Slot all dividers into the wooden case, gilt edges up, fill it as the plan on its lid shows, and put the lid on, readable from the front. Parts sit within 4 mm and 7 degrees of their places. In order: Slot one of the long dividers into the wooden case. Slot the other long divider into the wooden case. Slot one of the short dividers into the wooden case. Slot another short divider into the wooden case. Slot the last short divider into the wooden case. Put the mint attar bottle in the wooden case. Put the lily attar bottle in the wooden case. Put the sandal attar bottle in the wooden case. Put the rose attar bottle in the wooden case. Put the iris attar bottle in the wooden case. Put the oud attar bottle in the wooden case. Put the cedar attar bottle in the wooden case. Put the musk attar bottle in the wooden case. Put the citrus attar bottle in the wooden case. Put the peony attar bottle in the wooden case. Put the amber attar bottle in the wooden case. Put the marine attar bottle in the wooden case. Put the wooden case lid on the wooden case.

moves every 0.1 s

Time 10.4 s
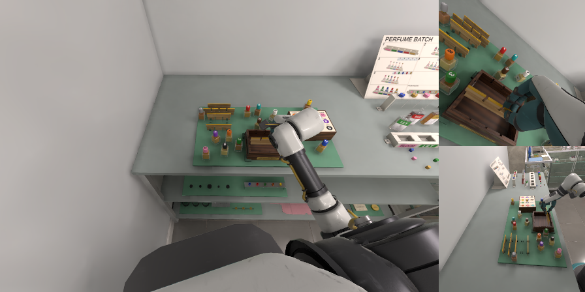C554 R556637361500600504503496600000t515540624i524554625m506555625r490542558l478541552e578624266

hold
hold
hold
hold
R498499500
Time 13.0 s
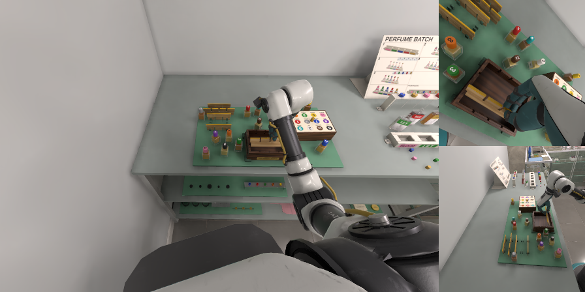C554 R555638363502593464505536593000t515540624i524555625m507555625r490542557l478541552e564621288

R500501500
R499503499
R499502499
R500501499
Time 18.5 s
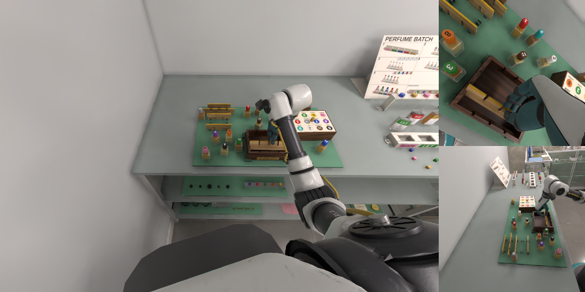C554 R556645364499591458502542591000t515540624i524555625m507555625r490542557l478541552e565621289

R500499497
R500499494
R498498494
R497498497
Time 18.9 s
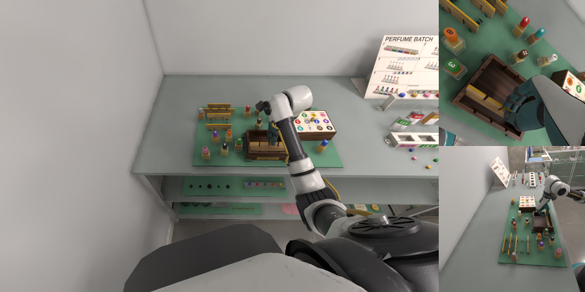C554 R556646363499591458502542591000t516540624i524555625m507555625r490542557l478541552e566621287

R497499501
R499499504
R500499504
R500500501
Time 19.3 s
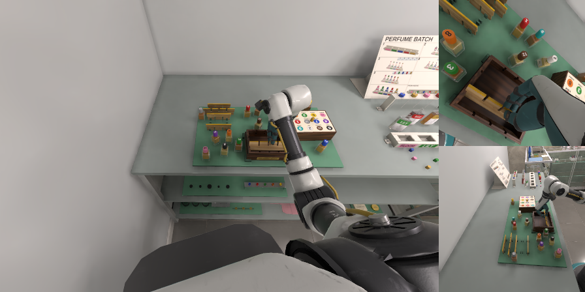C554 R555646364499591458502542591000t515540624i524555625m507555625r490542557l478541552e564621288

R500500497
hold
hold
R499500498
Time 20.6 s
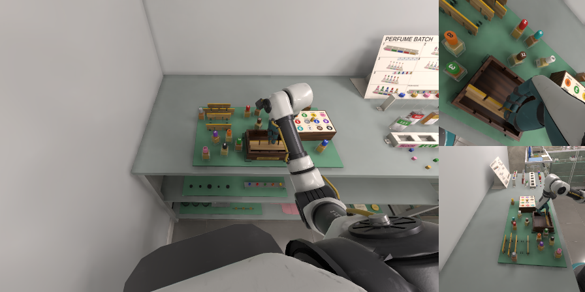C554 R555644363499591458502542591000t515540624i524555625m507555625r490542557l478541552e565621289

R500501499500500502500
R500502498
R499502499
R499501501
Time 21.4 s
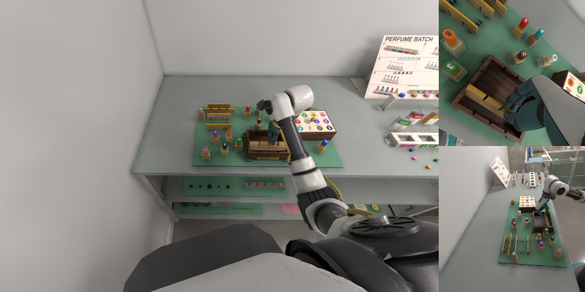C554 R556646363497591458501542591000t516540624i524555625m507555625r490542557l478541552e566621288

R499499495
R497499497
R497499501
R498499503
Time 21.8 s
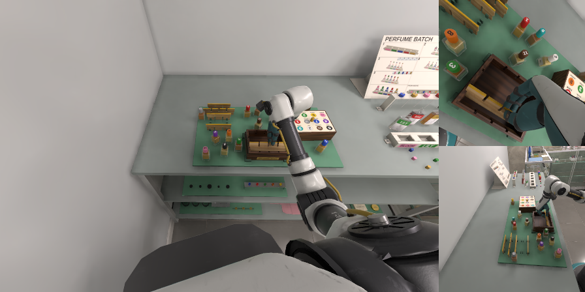C554 R555646363497591458501542591000t516539624i524555625m507555625r490542557l478541552e566621287

R500499503
R500500500
R500500498
R499500497
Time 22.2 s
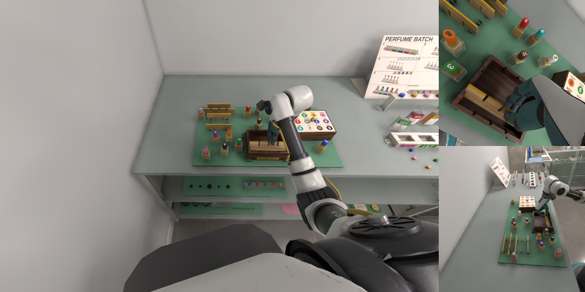C554 R556646364497591458501542591000t516540624i524555625m507555625r490542557l478541552e566621288

hold
hold
R500504498
R500508498
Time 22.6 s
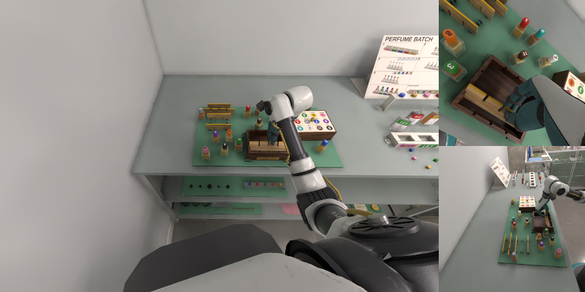C554 R556647364497591458501542591000t516539624i524555625m507555625r490542557l478541552e566621288

R500511498
R499511498t500507498m499498499
R499510498
hold
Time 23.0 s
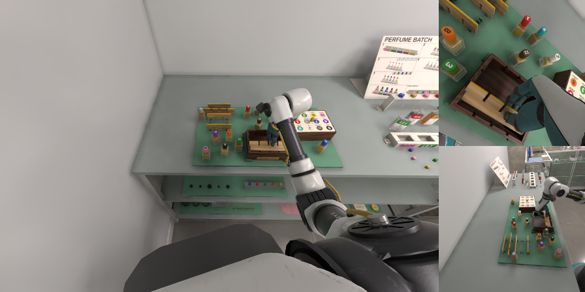C553 R556648364497591459501541591002t515537624i524554625m506555625r490542557l478541552e566621288

hold
R500504498
R500499498
R499495498i499496499m500497499
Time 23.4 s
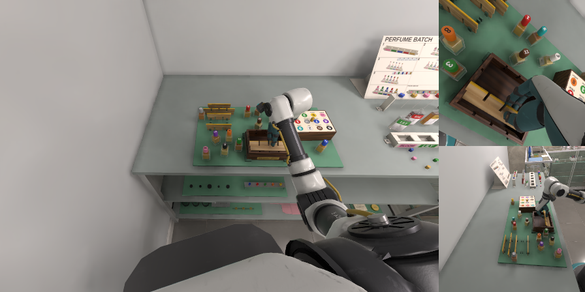C553 R556648364497591458501542591001t515538624i524554625m506555625r490542557l478541552e566621288

R499492499
R499493499
hold
hold
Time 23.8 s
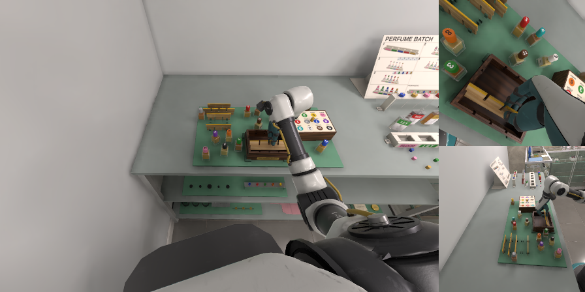C554 R556646363497591458501542591001t515539624i524554625m506554625r490542557l478541552e566621287

hold
R499498499
R499498498
R499497497499502499500
R499497496498502499500
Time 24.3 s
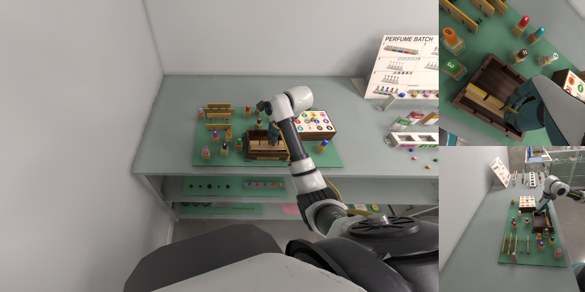C554 R556646363497590457502543590000t515539624i524554625m506554625r490542557l478541552e566621287

hold
R499500498
R499502499
R499502500
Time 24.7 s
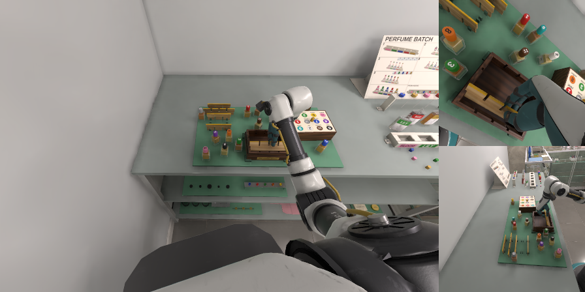C554 R556647362497590456503544590000t515539624i524554625m506554625r490542557l478541552e566621287

R499501502
R500499501
R501499498
R501498496
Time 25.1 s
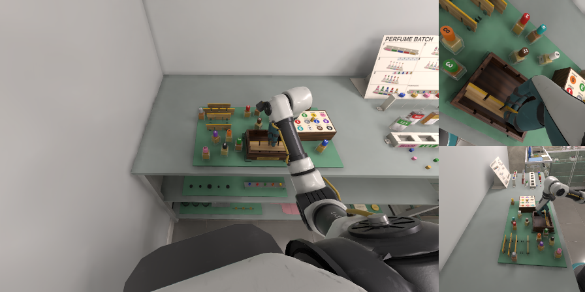C554 R556647362497590456503544590000t515539624i524554625m506554625r490542557l478541552e566621287

R499499494
R498499496
R497499499
R497499503
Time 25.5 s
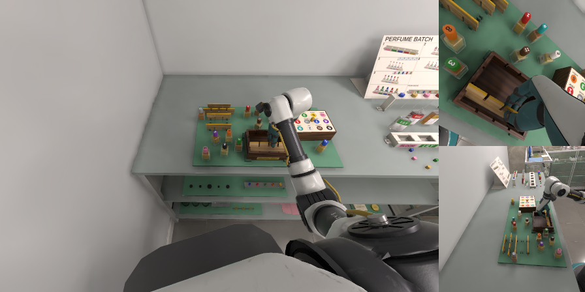C554 R555647362497590457503543590000t515539624i524554625m506554625r490542557l478541552e566621287

R499499504
R500499502
R500500499
R500500497
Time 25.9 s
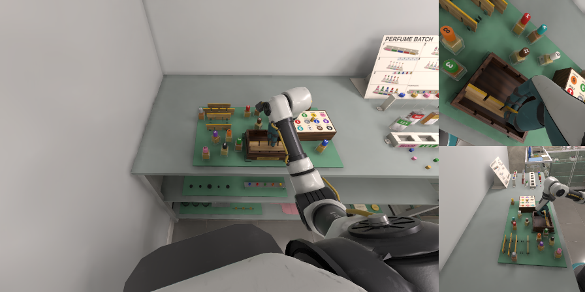C554 R556648363497590457503543590000t515539624i524554625m506554625r490542557l478541552e565621287

hold
hold
R499500498
hold
hold
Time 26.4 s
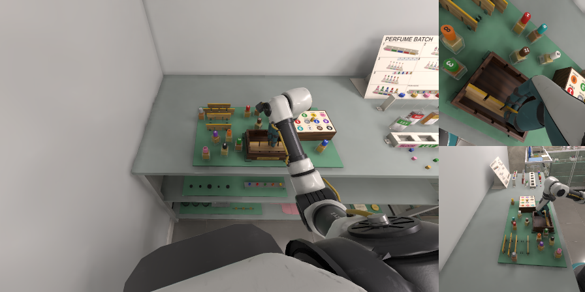C554 R556648362497590457503543590000t515539624i524554625m506554625r490542557l478541552e566621287

R499504499
R499508499
R499511498
R499512499i500498499
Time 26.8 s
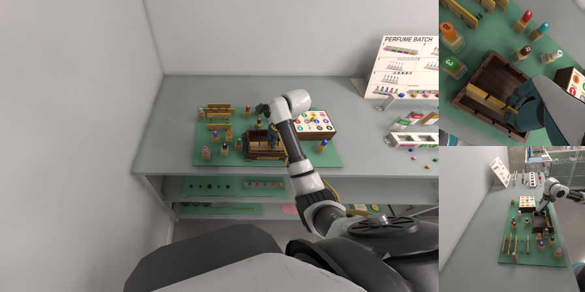C553 R556650363497590457503543590000t515537625i523552625m506553625r490542557l478541552e565622287

R500508500
Rm500499499
R499501499
hold
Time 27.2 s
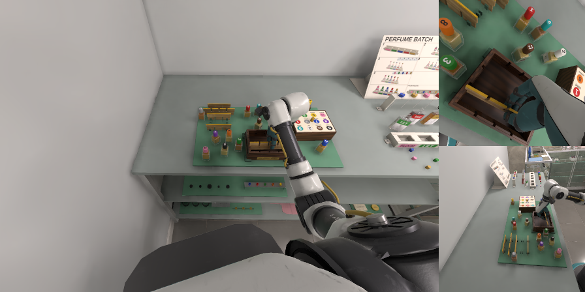C553 R556652362497590457503543590001t514537625i524552625m506553624r490542557l478541552e565622286

hold
R499495499
R499489499
R499485499
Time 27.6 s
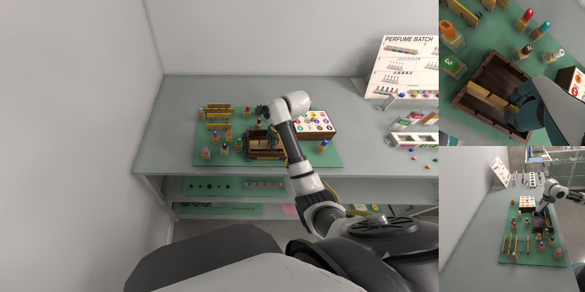C554 R556650362497590457503543590000t515539624i524553625m506555625r490542557l478541552e565622286

R499484499
R499484499
R499484499
R499489499
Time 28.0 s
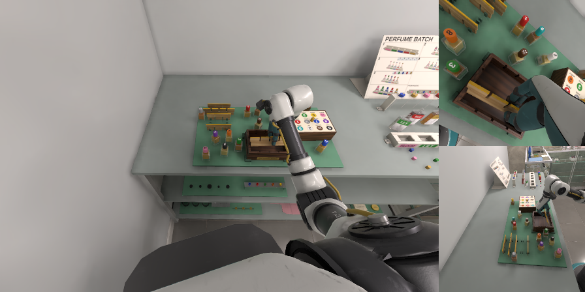C554 R556644362497590457503543590000t515539624i524554625m506555625r490542557l478541552e566621288

hold
hold
hold
R500496500500501496500
R500492500501502493500
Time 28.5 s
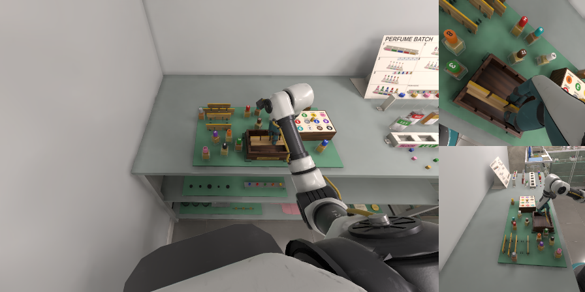C554 R556644362498590457504543590000t515539624i524554625m506555625r490542557l478541552e565621288

R499491499501503491500
R499491499501503491500
R499495499501502493500
R500499499
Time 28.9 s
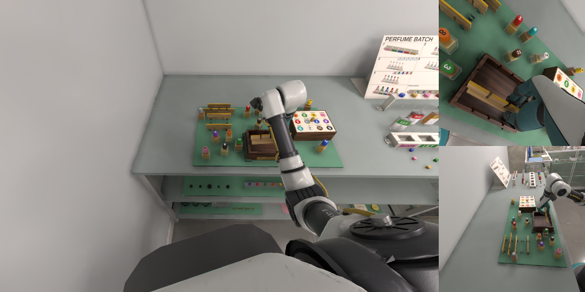C554 R556641362507590458512541590000t515539624i524554625m506555625r490542557l478541552e559622290

R500502498
R500503499
R501502499t502507498m500497499
R501500499
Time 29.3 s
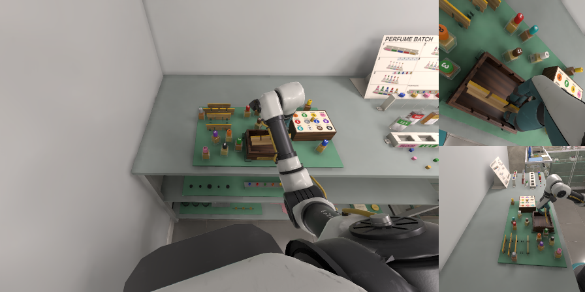C554 R557643362507590458512541590000t515539624i524554625m506555625r490542557l478541552e558622289

hold
R497498499
R496499499
R495499499
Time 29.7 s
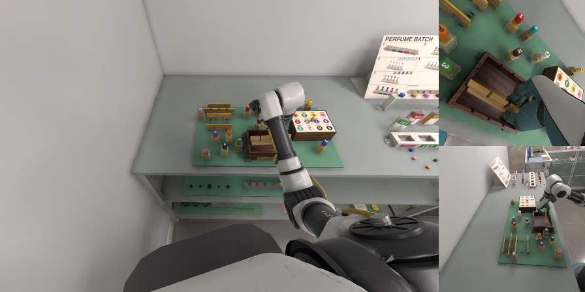C554 R556643362507590458512541590000t515539624i524554625m506554625r490542557l478541552e558622289

R498500499
R500501499
hold
R501499499
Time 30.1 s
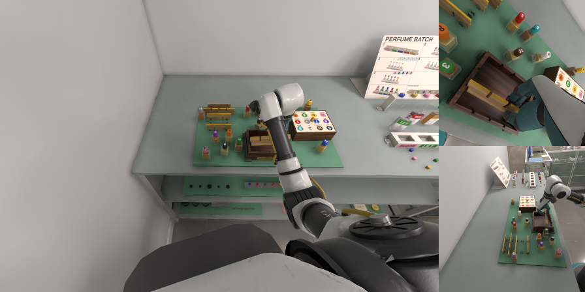C554 R556644362507590458512541590000t515539624i524554625m506554625r490542557l478541552e558622289

R500498499
hold
hold
R498501498499499501500
R498504498498498502500
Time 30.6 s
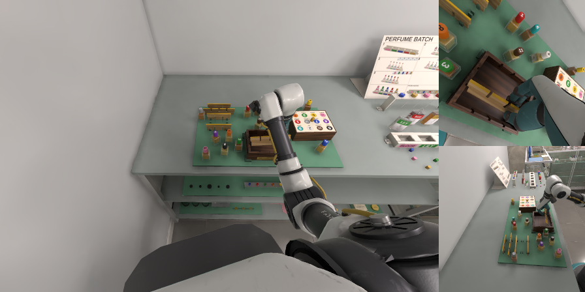C554 R556644362507590458512542590000t515539624i524554625m506554625r490542557l478541552e558622289

R499506498498498501500
R500506499
R499505499
R499504499
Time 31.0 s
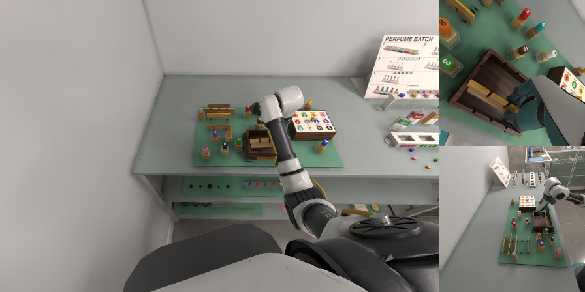C554 R556647362507589456510543590000t515539624i524554625m506554625r490542557l478541552e558623288

R499502501
R499500502
R500498500
R501498497
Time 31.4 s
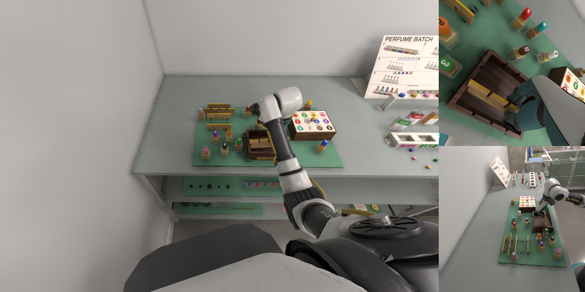C554 R556648363507589456510543590000t515539624i524554625m506554625r490542557l478541552e558623288

R500499494
R498499494
R496499497
R497499501
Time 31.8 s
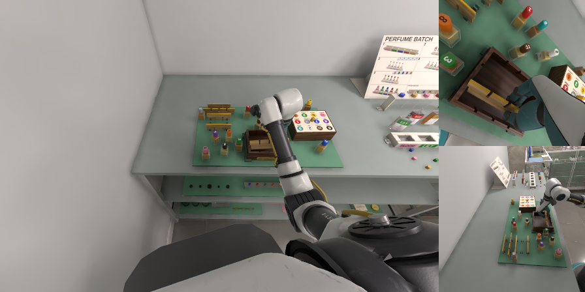C554 R556648361507590456510543590000t515539624i524554625m506554625r490542557l478541552e558623287

R498499504
R501499503
R501499500
R500500497
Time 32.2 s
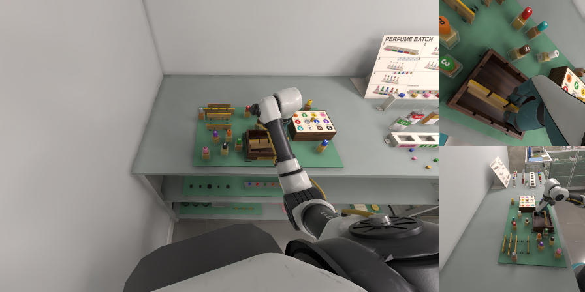C554 R556648362507589456510543590000t515539624i524554625m506554625r490542557l478541552e558623288

hold
R499499498
hold
hold
hold
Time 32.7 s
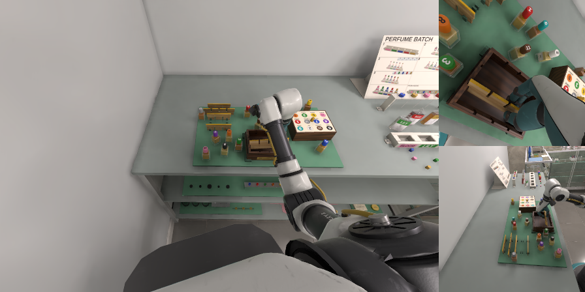C554 R556649362507590456510543590000t515539624i524554625m506554625r490542557l478541552e558623288

R499503499
R499506499
R499509498
R500510498
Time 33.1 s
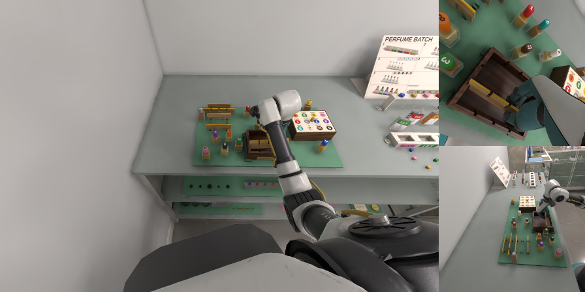C553 R556650362507590456510543590000t516538625i524553625m506553624r490542557l478541552e558623287

R500507499
hold
hold
Ri499497499
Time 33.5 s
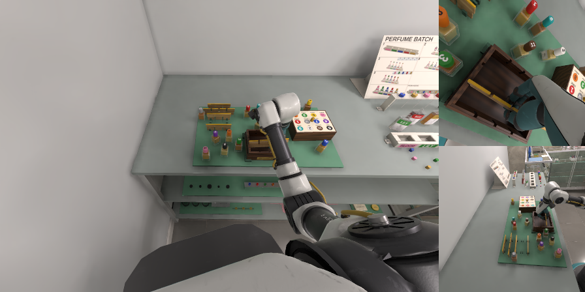C554 R556653362507589456510543590000t516541624i524553625m506553624r490543557l478541552e558624286

Rt500504499
R499495499
R499490499t499504499
R499486500
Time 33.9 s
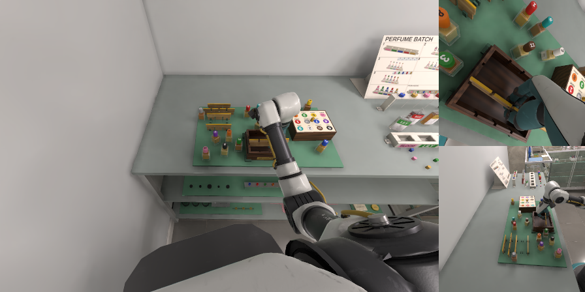C554 R556651362507589456510543590000t516542624i524553625m506552624r490543557l478541552e558624287

R499485500i499496499
R499485499
R499484499
R499487499
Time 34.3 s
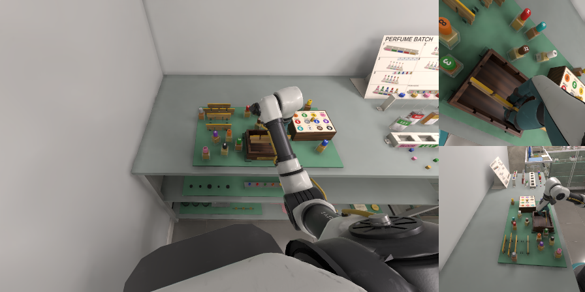C554 R556646362507590456510543590000t515541624i523552625m506552624r490543557l478541552e558623288

R500492499
hold
hold
hold
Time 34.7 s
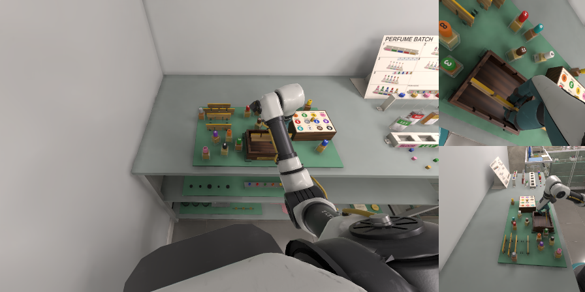C554 R556645362507590456510543590000t515541624i523552625m506552624r490543557l478541552e559622289

R499491499t500505498
R499484499m500498499
R499479499t500504499m500499500
R499480499
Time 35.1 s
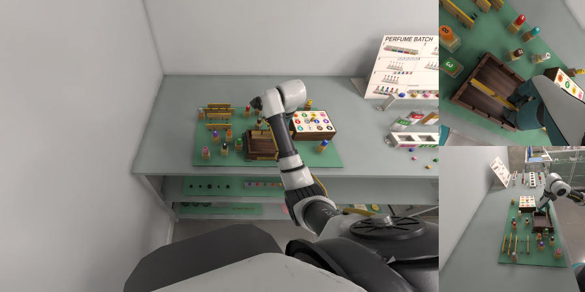C554 R556640362507590456510543590000t515542624i523552625m506552624r490543557l478541552e559621291

R499486499
hold
R499498499
hold
Rt499504499
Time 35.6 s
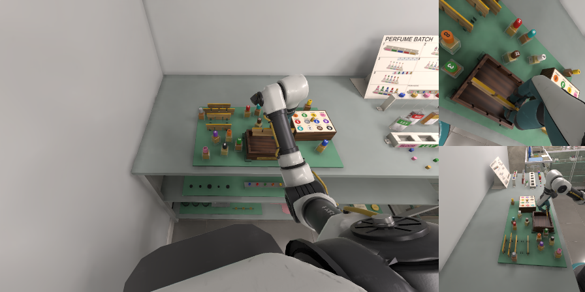C554 R556637362507590456510543590000t515542624i523552625m506552624r490543557l478541552e559620292

R499496501502500500500
R500492505504500501500m500498499
R500490510508499502500
R501493516512499503500i500496499
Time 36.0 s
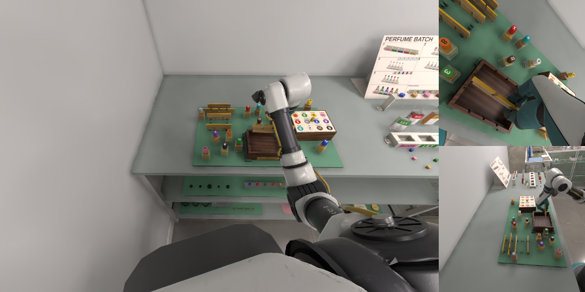C554 R556635365506593463508537593000t515542624i523552625m506552624r490543557l478541552e560620292

R501496520515499503500
R502498521517499503500t500505498
R501498521517498503500
R501498521517498503500
